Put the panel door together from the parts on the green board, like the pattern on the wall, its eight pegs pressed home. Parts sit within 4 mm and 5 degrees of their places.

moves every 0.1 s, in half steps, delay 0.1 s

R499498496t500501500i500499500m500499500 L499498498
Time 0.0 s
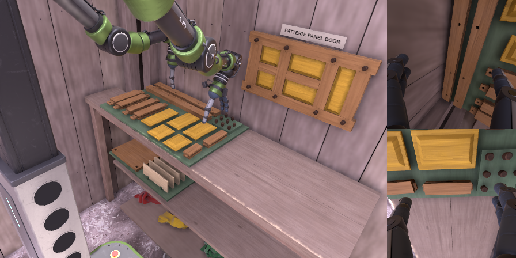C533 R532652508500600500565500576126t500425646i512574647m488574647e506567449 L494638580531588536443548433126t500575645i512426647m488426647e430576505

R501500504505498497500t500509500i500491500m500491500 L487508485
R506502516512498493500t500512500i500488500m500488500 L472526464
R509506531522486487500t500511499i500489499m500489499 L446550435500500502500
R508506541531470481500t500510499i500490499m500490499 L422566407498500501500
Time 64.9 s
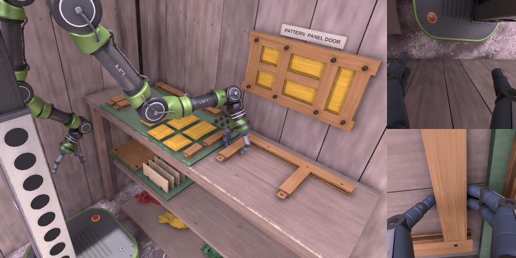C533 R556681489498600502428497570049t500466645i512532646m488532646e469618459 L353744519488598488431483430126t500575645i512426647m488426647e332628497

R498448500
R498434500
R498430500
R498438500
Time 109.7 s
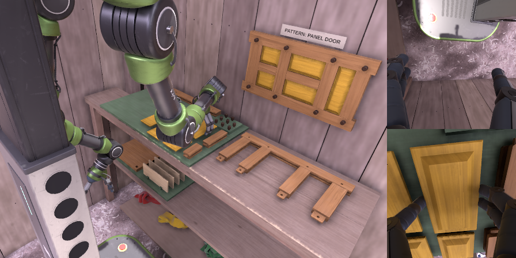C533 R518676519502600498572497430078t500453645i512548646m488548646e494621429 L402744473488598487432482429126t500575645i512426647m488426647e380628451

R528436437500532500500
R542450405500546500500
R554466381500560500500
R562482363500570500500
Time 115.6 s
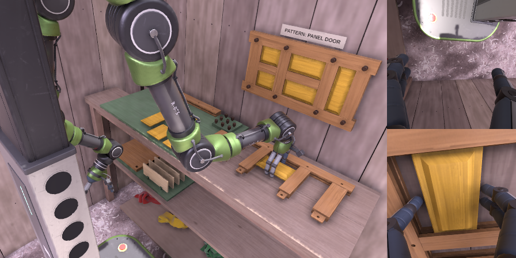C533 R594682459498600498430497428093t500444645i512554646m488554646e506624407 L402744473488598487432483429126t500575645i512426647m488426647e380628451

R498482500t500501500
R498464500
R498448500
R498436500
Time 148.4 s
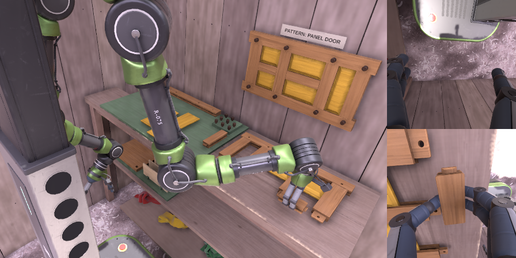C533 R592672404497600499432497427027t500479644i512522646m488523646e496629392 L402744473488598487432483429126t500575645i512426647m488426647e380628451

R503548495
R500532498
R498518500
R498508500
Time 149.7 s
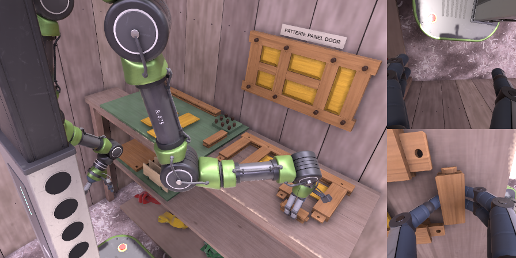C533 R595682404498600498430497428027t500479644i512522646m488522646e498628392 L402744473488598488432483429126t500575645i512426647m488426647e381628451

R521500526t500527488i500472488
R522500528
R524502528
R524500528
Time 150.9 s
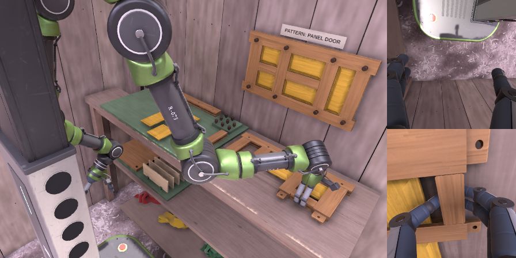C533 R607682417497600498430497428027t500478644i512522646m488522646e510624396 L402744473488598487432483429126t500575645i512426647m488426647e380628451

Rt500499500i500502500m500502500
Rt500498500i500503500m500503500
Rt500497500i500504500m500504500
Rt500497500
hold
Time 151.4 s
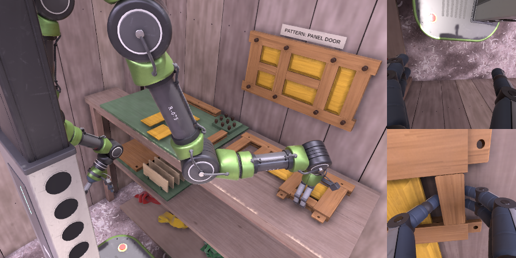C533 R607682418498600498430497428034t500475644i512525646m488526646e510624396 L402744473488598487432483429126t500575645i512426647m488426647e380628451

hold
Rt500498500
Rt500499500
R498492500
R498482500
R498464500
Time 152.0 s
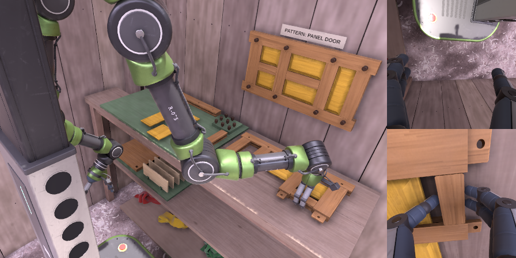C533 R607682418498600498430497428039t500472644i512528646m488528646e510624396 L402744473488598487432482429126t500575645i512426647m488426647e380628451

R498448500t500498501i500501500m500501500
R498434500500502500500
R498430500t500498501
R498438500i500501500
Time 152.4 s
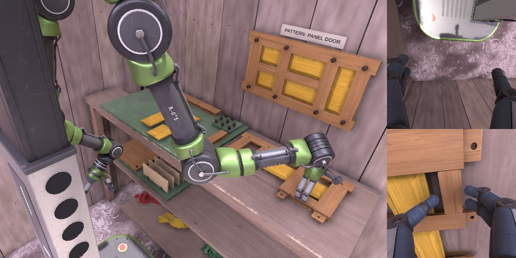C533 R607675418498600498430497428041t500471645i512528646m488529646e510624396 L402744473488598487432483429126t500575645i512426647m488426647e380628451

R498452500t500499500
R498470500
hold
hold
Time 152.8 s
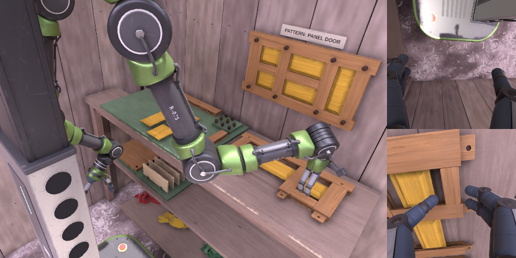C533 R607667418498600498430497429042t500470645i512529646m488529646e511624396 L402744473488598487432483429126t500575645i512426647m488426647e380628451

R496496499
hold
hold
R484498508500494500500t500491500i500509500m500509500
R466498523500488500500t500483500i500517500m500518500
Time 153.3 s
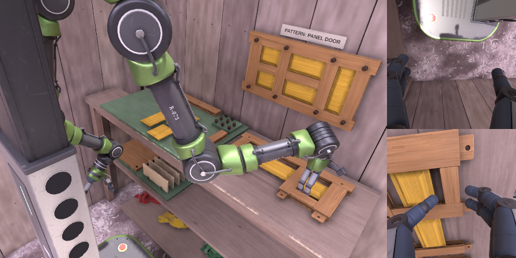C533 R607666418498600498430497429043t500470645i512529646m488529646e511624396 L402744473488598487432483429126t500575645i512426647m488426647e380628451

R436498544500478500500t500477500i500523500m500523500
R409498562500470498500
R385498577500462500500t500491500
R372498586502458500500
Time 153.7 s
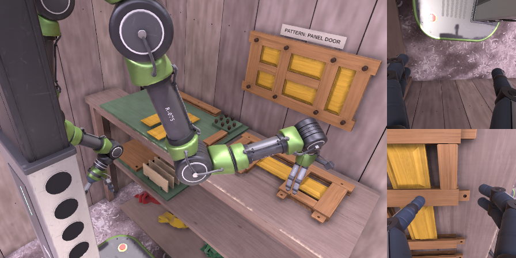C533 R597666425498600498439497421088t500447646i512552647m488551647e506626397 L402744473488598488432482429126t500575645i512426647m488426647e380628451

R365498591502456500500
R362498592502456500500
R362498592500454500500
R362498592500454500500
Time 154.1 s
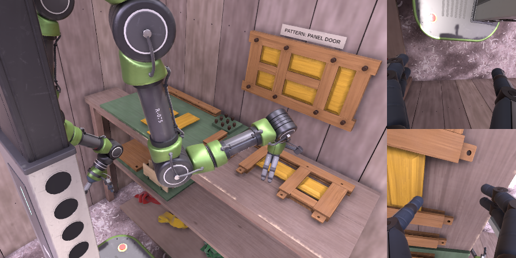C533 R576666439499600498460498408091t500445646i512554646m488553646e492629397 L402744473488598487432483429126t500575645i512426647m488426647e380628451

R362498592500454502500
R362498592501454502500
R362500592501454502500
R362500592501454502500
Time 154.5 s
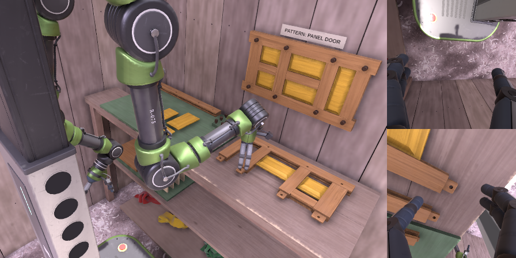C533 R555666455500600497484497401092t500445646i512554646m488553646e482630395 L402744473488598487432483429126t500575645i512426647m488426647e380628451

R362498592502454500500
R362500592501454502500
R362498594501454502500
R362500594501454502500
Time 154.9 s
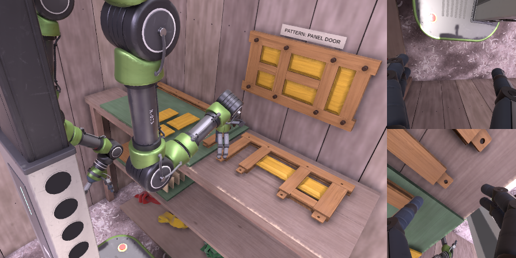C533 R533666470501600497510497401092t500445646i512554646m488553646e477631393 L402744473488598487432483429126t500575645i512426647m488426647e380628451

R364498594502456500500
R364498594502456500500
R364498594502454500500
R362500594501454502500
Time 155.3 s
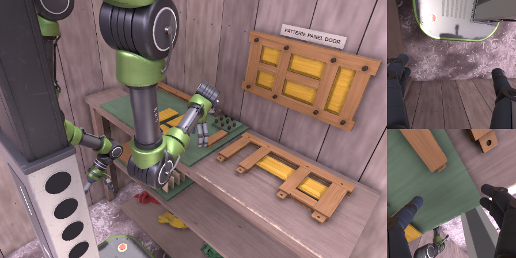C533 R514666483501600497531497405092t500445646i512554646m488553646e478631395 L402744473488598487432483429126t500575645i512426647m488426647e380628451

R362498594501454502500
R362498594501456502500
R369498591501456502500
R376498585501460502500
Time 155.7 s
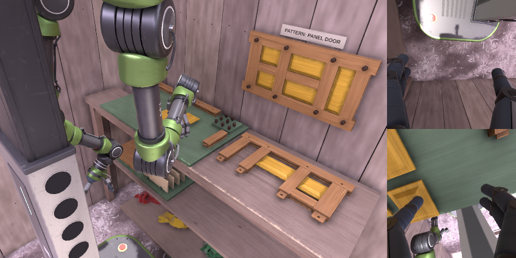C533 R489666500502600498557497418092t500445646i512554646m488553646e480630403 L402744473488598487432483429126t500575645i512426647m488426647e380628451

R401498568501466502500
R426498550501476502500
R456498528
hold
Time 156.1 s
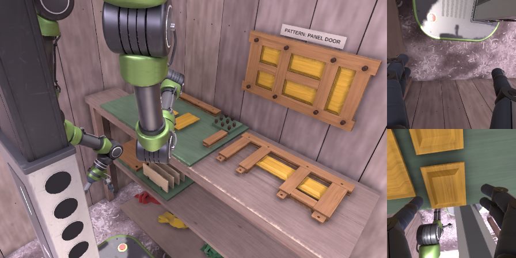C533 R474666511502600498571497429092t500445646i512554646m488553646e479628414 L402744473488598487432482429126t500575645i512426647m488426647e380628451

R493498502500498500500
R498498500
hold
hold
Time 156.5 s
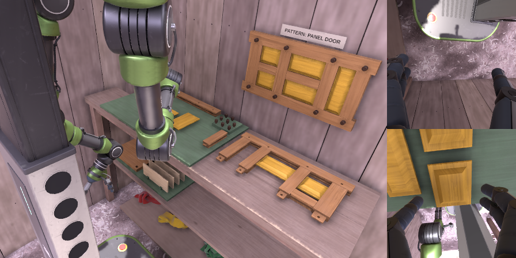C533 R472666512502600498572497431092t500445646i512554646m488553646e478627416 L402744473488598487432483429126t500575645i512426647m488426647e380628451

R500508498
R501520496
R503536497
R503548497
R503550497
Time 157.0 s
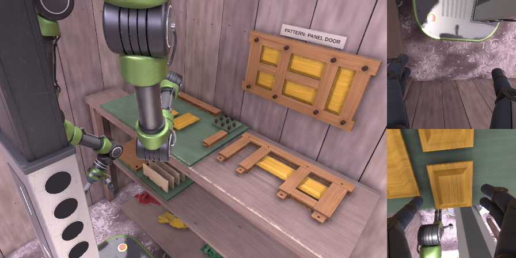C533 R473668512502600498572497431092t500445646i512554646m488553646e478627416 L402744473488598487432483429126t500575645i512426647m488426647e380628451

R501548496
R500538498
R500528498
R499516498
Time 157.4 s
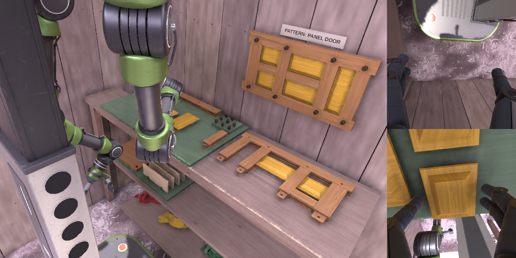C533 R473676512502600498572497430092t500445646i512554646m488553646e478628415 L402744473488598487432483429126t500575645i512426647m488426647e380628451

hold
R499502498
hold
Rt500504500i500495500m500495500
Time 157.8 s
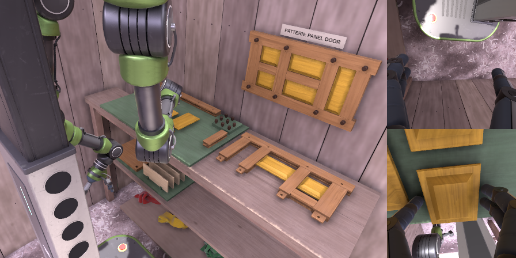C533 R473678512502600498572497430092t500445646i512554646m488553646e478628415 L402744473488598487432483429126t500575645i512426647m488426647e380628451

Rt500511500i500488500m500488500
R500498498t500511500
Rt500504500i500497500m500497500
Rt500512499i500492500m500492500
Rt500521499i500485500m500485500
Rt500522498i500483499m500483499
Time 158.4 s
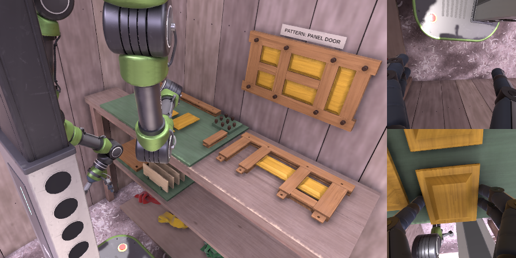C533 R473678512502600498572497430080t500451645i512548646m488548646e478628415 L402744473488598487432483429126t500575645i512426647m488426647e380628451

Rt500524497i500480498m500479498
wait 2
R499488498
R501476496
R504454493
R512438486500504500500
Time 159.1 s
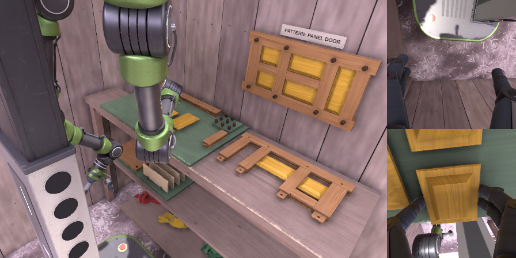C533 R473678512502600498572497431078t500452645i512547646m488547646e478628415 L402744473488598487432483429126t500575645i512426647m488426647e380628451

R530432468500512500500
R552436449500520500500
R576452424500530500500
R595470404500538500500
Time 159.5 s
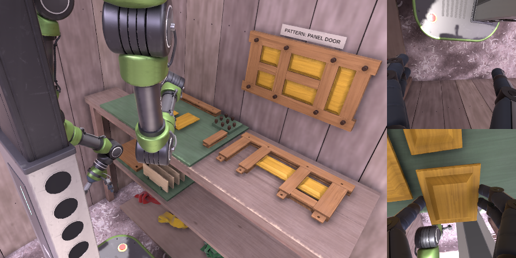C533 R476669509502600498569498428078t500452645i512547646m488547646e479628412 L402744473488598487432482429126t500575645i512426647m488426647e381628451

R609484389500544500500
R617492382500548500500
R620496381499550498500
R622498381499550498500
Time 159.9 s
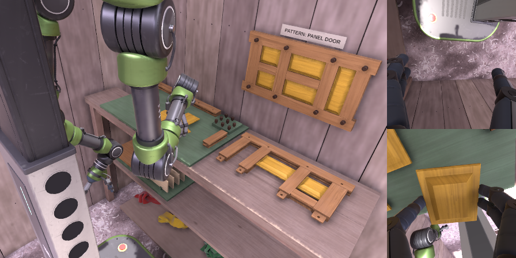C533 R491664495501600498553498415078t500452645i512547646m488547646e478630398 L402744473488598487432482429126t500575645i512426647m488426647e381628451

R622500381499550498500
R622500379498550500500
R620500379498550500500
R620500379498550500500
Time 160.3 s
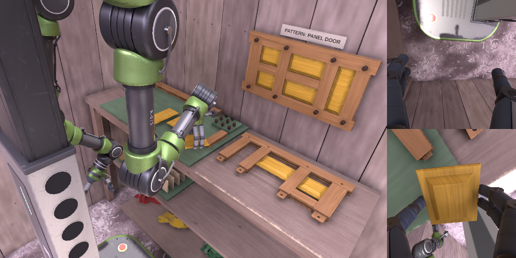C533 R510664476500600498528498404078t500452645i512547646m488547646e473630387 L402744473488598487432483429126t500575645i512426647m488426647e381628451

R622500379499548498500
R622500379499548498500
R622500379499550498500
R622500381499550498500
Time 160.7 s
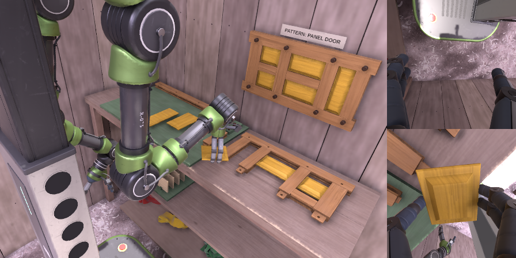C533 R532664454499600498498498400078t500452645i512547646m488547646e468630385 L402744473488598487432483429126t500575645i512426647m488426647e380628451

R623500382499550498500
R624500380498550500500
R624500380498550500500
R624500378498548500500
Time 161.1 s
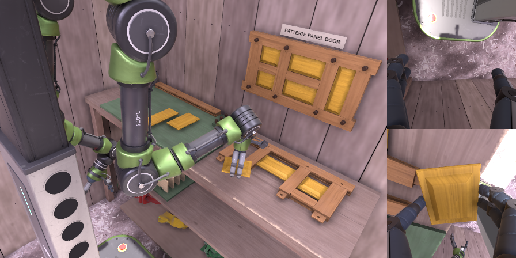C533 R551664436499600499470498404078t500452645i512547646m488547646e470630389 L402744473488598487432483429126t500575645i512426647m488426647e380628451

R624500380499548498500
R624500380499548498500
R616508386499544498500
R606520396498538500500
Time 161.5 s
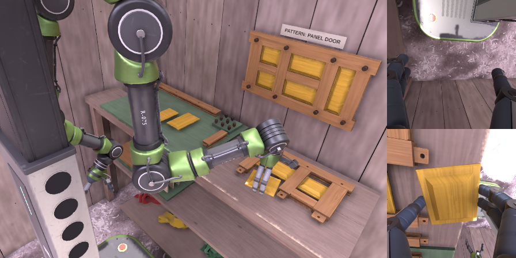C533 R571664417498600499446498416078t500452645i512547646m488547646e480631392 L402744473488598487432483429126t500575645i512426647m488426647e380628451

R586538416498526500500
R568554434498516500500
R546566456
R527568472499504498500
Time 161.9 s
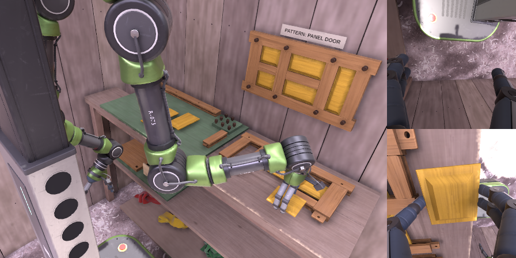C533 R586669402497600499433497426078t500452645i512547646m488547646e491630391 L402744473488598487432483429126t500575645i512426647m488426647e380628451

R512560486
R504548493
R500532498
R500520498
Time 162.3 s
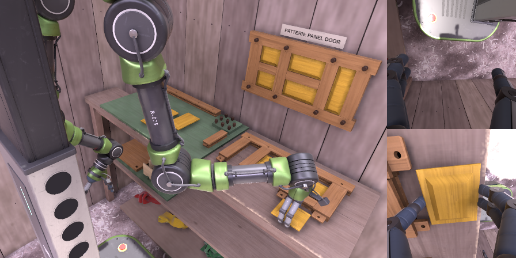C533 R589679398498600499431497427078t500452645i512547646m488547646e492629391 L402744473488598487432483429126t500575645i512426647m488426647e380628451

R498510500
hold
hold
R501500504
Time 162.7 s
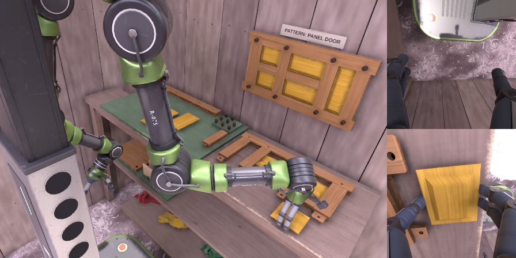C533 R590682398498600498431498427078t500452645i512547646m488547646e492629391 L402744473488598487432483429126t500575645i512426647m488426647e381628451

R502500509
R506500516500502500500
R511500521
R515500522
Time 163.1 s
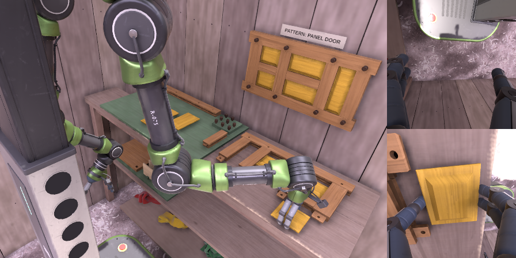C533 R590682400498600498431497428078t500452645i512547646m488547646e493629391 L402744473488598488432483429126t500575645i512426647m488426647e381628451

R521500526
R528500529
R534500537
R542500545
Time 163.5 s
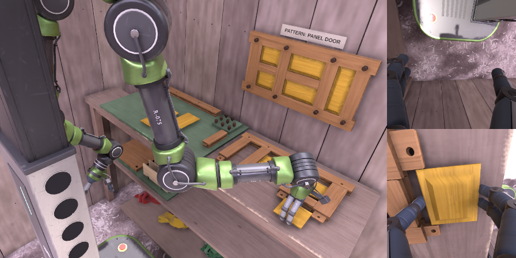C533 R594682404498600498431497428078t500452645i512547646m488547646e496629392 L402744473488598488432483429126t500575645i512426647m488426647e381628451

R545500550
R542500547
R534500537
R521500524
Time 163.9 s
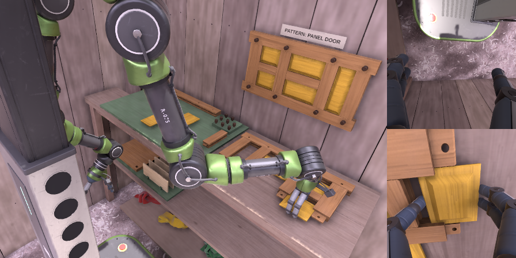C533 R601682411498600498431497428078t500452645i512547646m488547646e503627393 L402744473488598487432483429126t500575645i512426647m488426647e380628451

Rt500518499i500485499m500484499
Rt500506500i500495500m500495500
Rt500499500i500501500m500501500
Rt500498500i500502500m500502500
Rt500497500i500502500m500502500
